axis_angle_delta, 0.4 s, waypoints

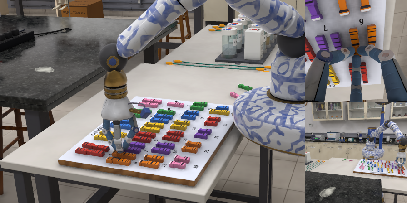R 467 346 904, 1 -1 -100, 63 77 0, 8, tips 0 -12 145, 10 6 145, -10 6 145. Base. Camera -136 1454 1506, 38 -85 -35, -92 -39 -5

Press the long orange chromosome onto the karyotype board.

position: 0.1 0.1 -1.0; rotation: 0.00 -0.01 1.00 9.3; gripper: 0.0; thumb: 0.0 0.1 0.2; index: -0.2 0.0 0.1; middle: 0.0 0.0 0.1
base: 0.0 0.0 0.0
